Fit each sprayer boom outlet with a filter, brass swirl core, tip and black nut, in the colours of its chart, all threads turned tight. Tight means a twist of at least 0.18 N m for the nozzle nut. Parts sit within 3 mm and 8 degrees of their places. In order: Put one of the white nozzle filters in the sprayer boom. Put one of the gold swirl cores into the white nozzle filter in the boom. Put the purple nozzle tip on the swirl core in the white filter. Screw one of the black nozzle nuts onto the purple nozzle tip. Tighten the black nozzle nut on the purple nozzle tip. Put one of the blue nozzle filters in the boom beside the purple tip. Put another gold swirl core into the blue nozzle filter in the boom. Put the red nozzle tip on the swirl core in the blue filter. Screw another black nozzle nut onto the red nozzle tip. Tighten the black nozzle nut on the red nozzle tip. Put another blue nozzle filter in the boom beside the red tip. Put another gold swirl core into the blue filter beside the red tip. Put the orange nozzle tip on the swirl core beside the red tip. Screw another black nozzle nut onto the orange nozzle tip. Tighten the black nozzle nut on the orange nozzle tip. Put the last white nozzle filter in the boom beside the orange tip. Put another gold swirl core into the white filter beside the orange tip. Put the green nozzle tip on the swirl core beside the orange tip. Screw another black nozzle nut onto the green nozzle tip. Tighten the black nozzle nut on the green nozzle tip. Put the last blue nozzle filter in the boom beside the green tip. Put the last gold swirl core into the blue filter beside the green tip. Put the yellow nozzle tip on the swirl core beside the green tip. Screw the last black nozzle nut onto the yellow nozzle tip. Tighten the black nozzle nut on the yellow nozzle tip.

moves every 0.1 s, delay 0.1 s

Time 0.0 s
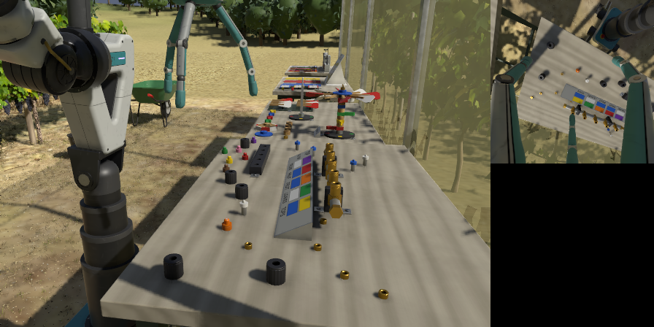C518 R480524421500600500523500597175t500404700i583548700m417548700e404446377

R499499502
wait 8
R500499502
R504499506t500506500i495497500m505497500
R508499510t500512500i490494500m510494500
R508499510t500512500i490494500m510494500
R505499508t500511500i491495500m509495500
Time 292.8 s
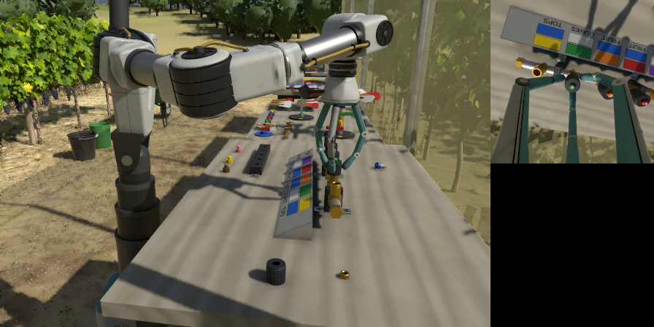C518 R552572463500600500535500594037t500475700i523512700m480513699e483517411

R499499501500432500500
R498499501500432500500
R498499501500432500500
R499498501500431500500
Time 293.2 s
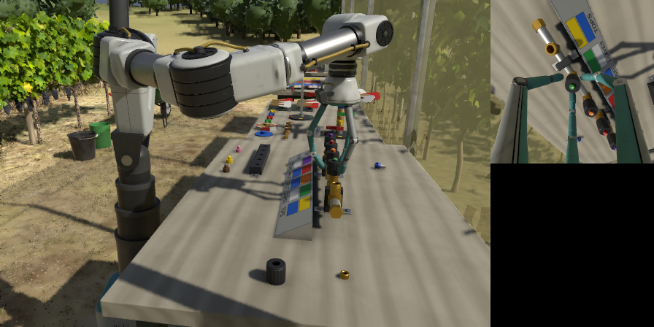C518 R552572463499600500460500592041t500473700i523513700m477514699e483518411

R499498501500431500500e498497498
R499498501500431500500
R499499501500432500500
R499499501500432500500
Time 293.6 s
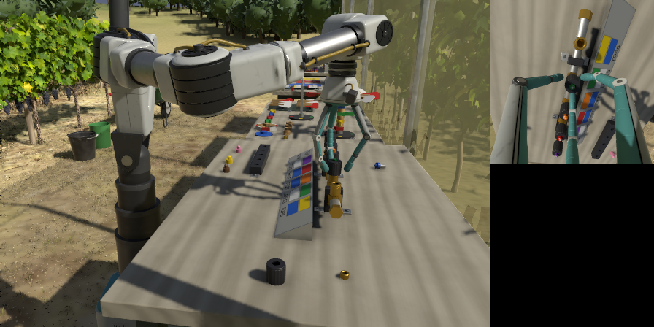C518 R552572463499600500407500538041t500473700i523513700m477514699e483517411

R499498501501432500500
R499498501501431500500
R499498501500431500500
R499499501500431500500
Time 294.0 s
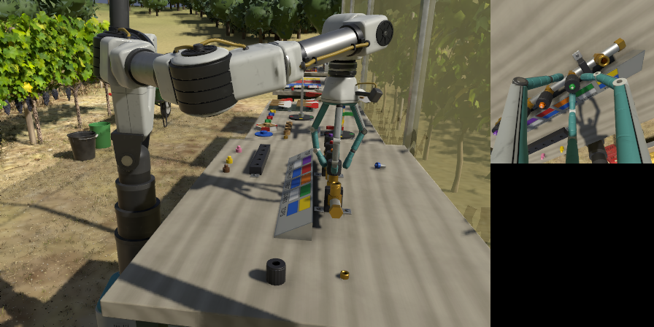C518 R552572463500600500404499472041t500473700i523513700m477514699e483517411

R499499501500432500500e499497499
R499499501500432500500
R498498501500432500500
R498498501500431500500
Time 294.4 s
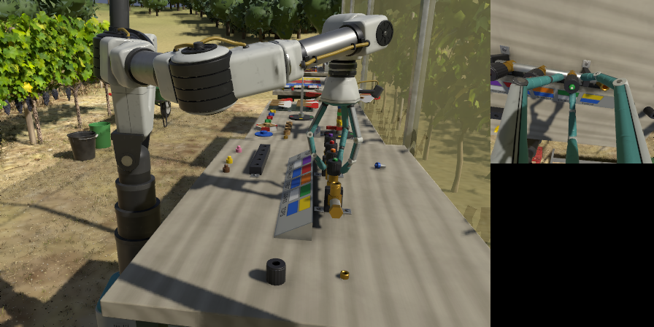C518 R552572463500600499459499409041t500473700i523513700m477514699e483516410

R499499501501431500500
R499499501501431500500
R499499501500432500500
R499498501500432500500
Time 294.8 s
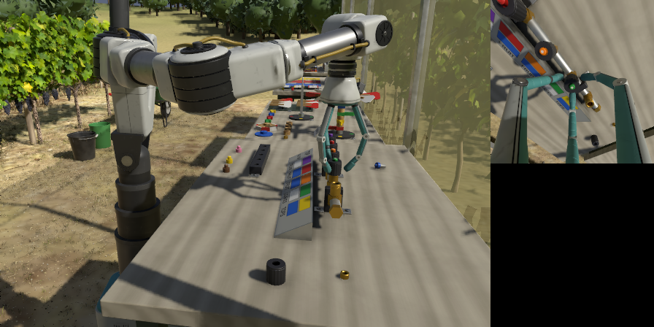C518 R552572463500600500535500406041t500473700i523513700m477514699e482516410

R499498501500431500500
R499499501500431500500e500497500
R499499501500431500500
R499499501500432500500
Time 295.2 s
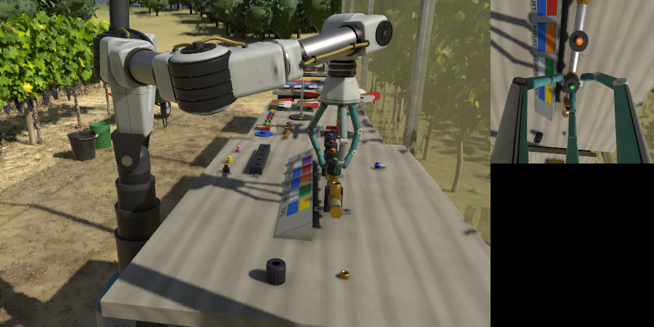C518 R552572463500600500586500448041t500473700i523513700m477514699e482516410

R499499501500432500500
R499499501500443500500
R499498501500463500500
hold
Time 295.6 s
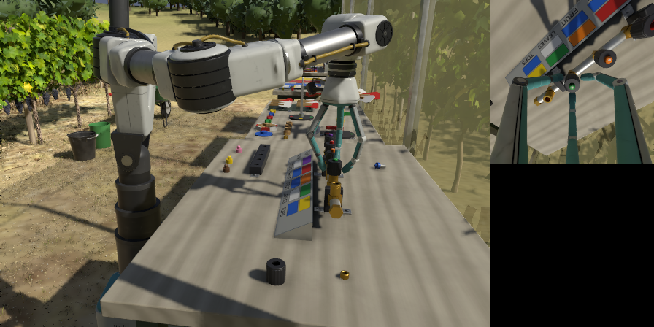C518 R552572463500600500598500520041t500473700i523513700m477514699e482515410

hold
hold
hold
R499499501500501500500t500503500i497498500m501499500
R499499501500502500500t500505500i495497500m503497500
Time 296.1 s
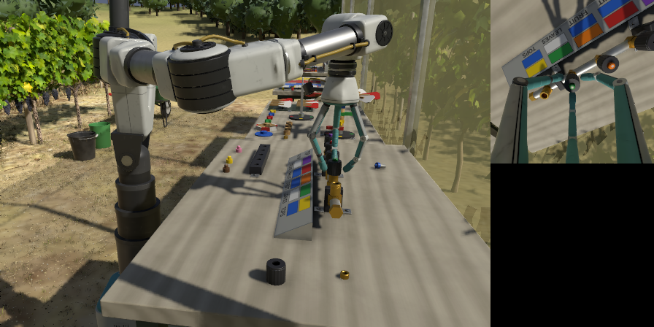C518 R552572463500600500594500535041t500473700i523513700m477514699e482515410

R499499501500503500500t500505500
R499499501499506500500t500505500i495497500m503498500
R499499501499514500500t500505500i495497500m504498501
R499499501500525500500t500501500i499499500
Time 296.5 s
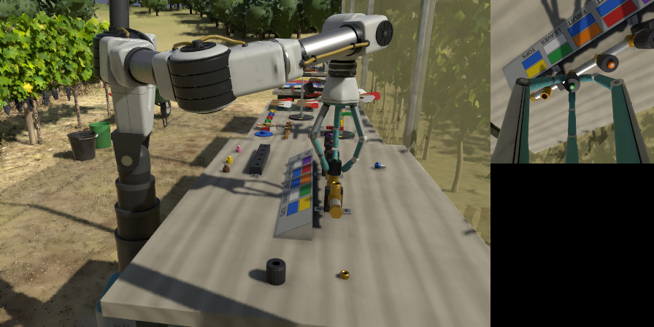C518 R552572463500600500594500533032t500478700i519511700m480511699e482515410

R499499501500542500500m504498500
R499499501500556500500m505497500
R499499501500566500500t500511497i486493495m511493496e500499500
R498499502500570499500t500518494i477488491m519487492
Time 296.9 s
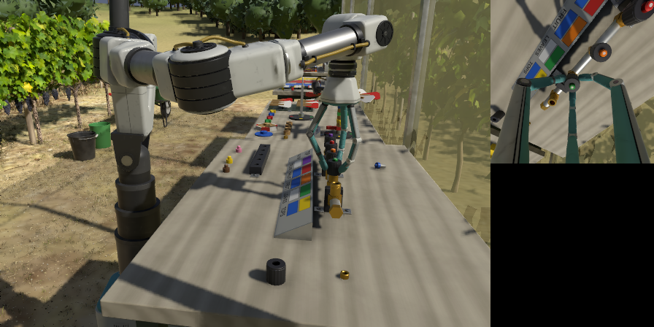C518 R552572463500600500600500493029t500478700i519510700m484511700e482516410

R498498502499571499500t500520493i475487490m521485490
R499498501499571499500i477487491
R499498501500571500500i478486491
R499498501500572500500
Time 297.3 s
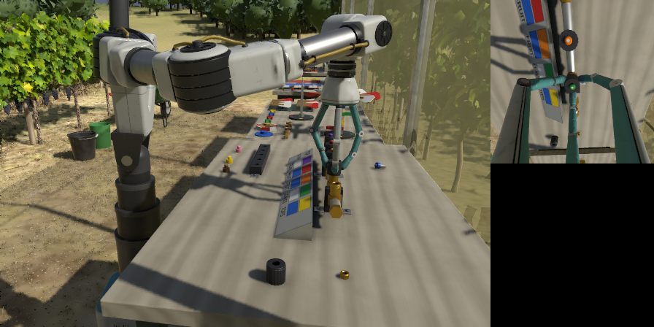C518 R552572463500600499565500424025t500480699i516510699m485510700e482515410

R499498501500572500500t500520494i477485491m522483490
R500498501500572499500t500518494i478486491m520484490
R500498501500572499500e500499500
R500498501500572499500t500521493i476484489m524482488
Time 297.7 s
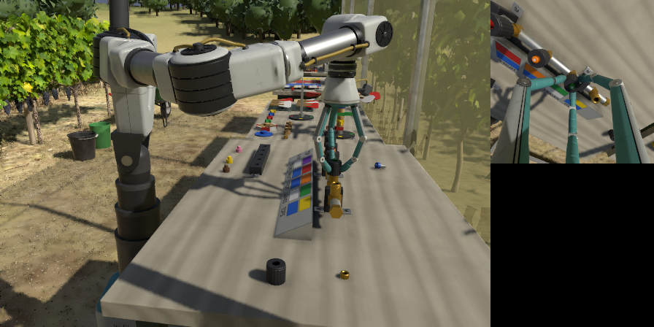C518 R552572463499600500491500400025t500480699i516510699m484510700e482516410

R500498501500572500500t500523492i474482488m527481487
R500498501500572500500t500526491i471480486m531479485
R500498501499572500500i471479486
R500498501499572500500t500525491
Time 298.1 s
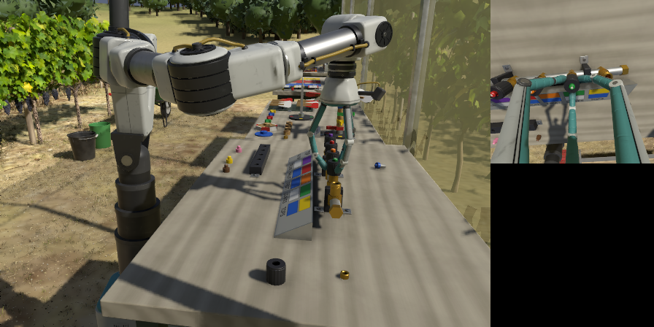C518 R552572463500600500422500438025t500480699i515510699m484510700e482516410

R500498501499572499500
R500498501499572499500
R500498501499571499500e499499499
R500498500500571500500m530477485
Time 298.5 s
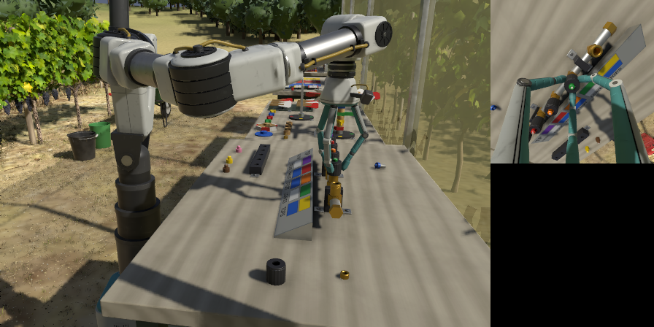C518 R552572463500600500401500513025t500481699i516510699m484510700e483517410

R500498500500572500500
R500498500500572500500
R500498500499572500500
R499498500499572500500
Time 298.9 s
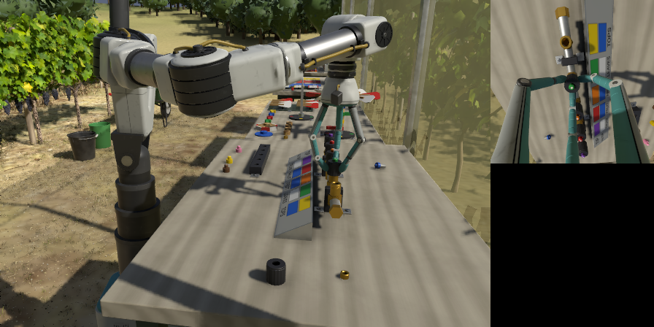C518 R552572463500600500433500574025t500481699i516510699m484510700e483517410

R499498500499572499500i471478486m529477485
R499498500499572499500
R499498500499572500500e500500500
R499498500500568500500
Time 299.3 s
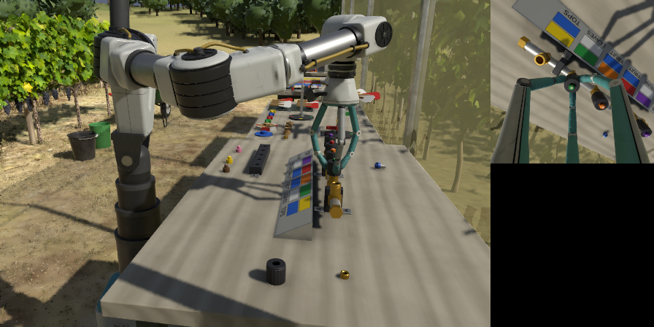C518 R552572463500600500507500600025t500480699i516509699m485510699e483518411

R499498500500549500500
R499498500500528500500
hold
Rm528476485
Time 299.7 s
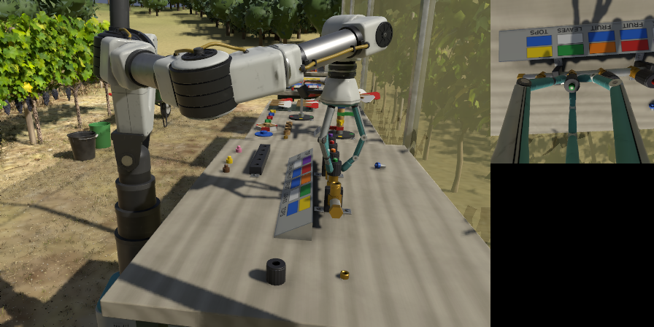C518 R552572463500600500570500571025t500480699i517509699m485510699e483518411

hold
hold
Rt500513496i485489494m515488493
R498498500499498500500t500501500i500500501m501500500
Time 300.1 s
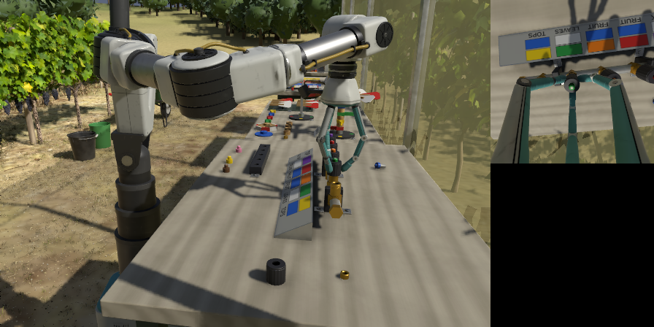C518 R552572463500600500573500569025t500480699i517509699m485510699e483518411

R498498500499494500500t500499500i501500500m499501500
R498498501500487500500t500498500i501500500m499501500
R499498501500469500500t500498500i501500499m499500500
R499499501500450500500t500497500i502500500m498500500
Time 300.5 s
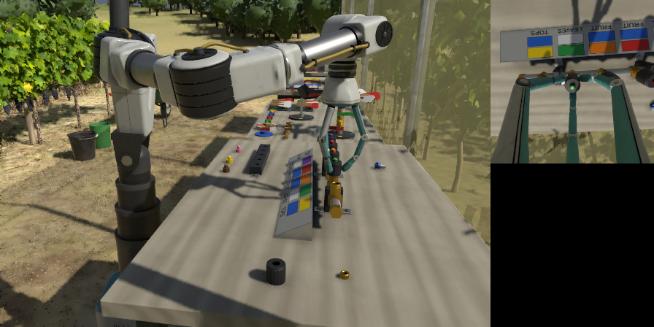C518 R552572463500600500566501575030t500478699i519511700m483512700e483518411

R499498501500436500500t500496500i505502499m494503499
R499499501500430500500
R499498502500429500500m496502500
R499499502500428500500i501501500e499497499
